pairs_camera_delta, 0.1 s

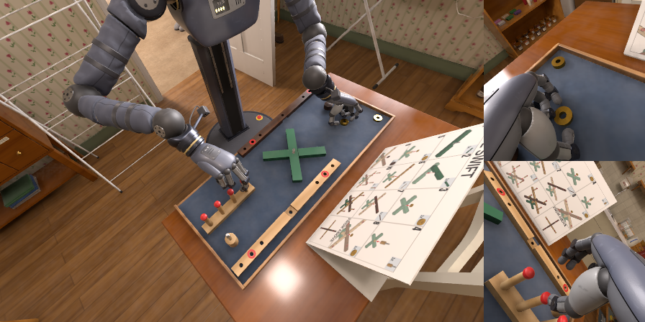R -22 59 581, 28 74 61, 84 12 -53, 46, tips 15 16 125, 24 77 126, 6 77 125, -10 40 66, -21 40 59. L 375 -136 792, 22 76 61, -96 28 0, 24, tips 16 -20 106, 17 -74 107, 6 -43 74, -10 -40 66, -21 -39 60. Base. Camera 659, -14 -51 -85

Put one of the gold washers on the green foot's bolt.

R: position x=+0 y=+0 z=+0 grip=-1 thumb thumb_x=+0 thumb_y=+0 thumb_z=+0 index index_x=+0 index_y=+0 index_z=+0 middle middle_x=+0 middle_y=+0 middle_z=+0 ring ring_x=+0 ring_y=+0 ring_z=+0 little little_x=+0 little_y=+0 little_z=+0 | L: position x=+0 y=+0 z=+0 grip=-4 thumb thumb_x=+1 thumb_y=-4 thumb_z=+0 index index_x=+1 index_y=+5 index_z=+0 middle middle_x=+0 middle_y=+0 middle_z=+0 ring ring_x=+0 ring_y=+0 ring_z=+0 little little_x=+0 little_y=+0 little_z=+0
